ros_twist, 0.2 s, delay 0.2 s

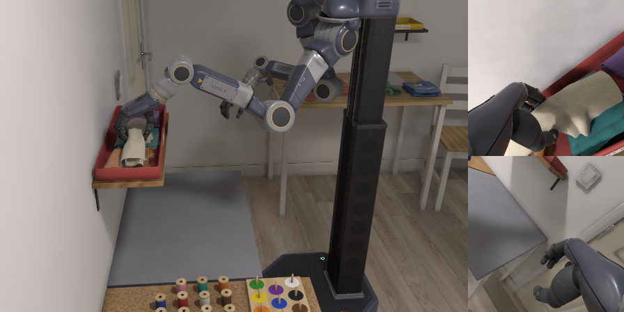R 345 -243 203, 19 8 -98, 89 41 20, 39, tips 15 20 124, 24 74 125, 6 74 125, -10 41 66, -22 39 59. L 672 339 382, 11 0 -99, -99 0 -11, 36, tips 16 -22 124, 21 -74 125, 4 -72 125, -12 -69 122, -27 -70 110. Base. Camera 515 1616 942, -8 -89 -44, -100 9 0

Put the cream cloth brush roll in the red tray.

right_twist: {linear: {x: 0.000, y: 0.000, z: 0.000}, angular: {x: 0.00, y: 0.00, z: 0.00}}
right_gripper: {position: 0.039}
right_thumb: {thumb_x: 0.000, thumb_y: 0.000, thumb_z: 0.000}
right_index: {index_x: 0.000, index_y: 0.000, index_z: 0.000}
right_middle: {middle_x: 0.000, middle_y: 0.000, middle_z: 0.000}
right_ring: {ring_x: 0.000, ring_y: 0.000, ring_z: 0.000}
right_little: {little_x: 0.000, little_y: 0.000, little_z: 0.000}
left_twist: {linear: {x: -0.018, y: 0.001, z: -0.023}, angular: {x: 0.00, y: 0.12, z: 0.00}}
left_gripper: {position: 0.020}
left_thumb: {thumb_x: 0.000, thumb_y: 0.000, thumb_z: 0.000}
left_index: {index_x: 0.000, index_y: 0.000, index_z: 0.000}
left_middle: {middle_x: 0.000, middle_y: 0.000, middle_z: 0.000}
left_ring: {ring_x: 0.000, ring_y: 0.000, ring_z: 0.000}
left_little: {little_x: 0.000, little_y: 0.000, little_z: 0.000}
cmd_vel: {linear: {x: 0.000, y: 0.000}, angular: {z: 0.00}}
